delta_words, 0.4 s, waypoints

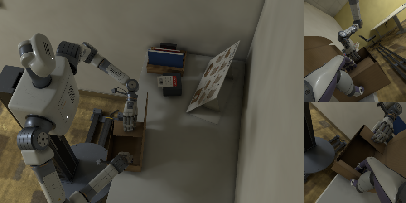R -202 1755 681, -1 98 -18, 9 18 98, 7, tips 16 34 124, 20 56 124, 5 56 123, -12 58 120, -28 56 110. L -183 1727 910, -5 86 -51, 7 51 86, 64, tips 15 -7 125, 21 -87 126, 4 -86 126, -12 -87 122, -28 -87 109. Camera 1793, -2 85 52, 100 3 0

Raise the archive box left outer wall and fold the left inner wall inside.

R down 6 near 2 tipaway 0 close 7t503529487i501487494m500493497r500500500l500500500 L right 1 down 10 away 1 tipaway 12 tipright 1 close 5t500494500i500500500m500497500r500507500l500509500
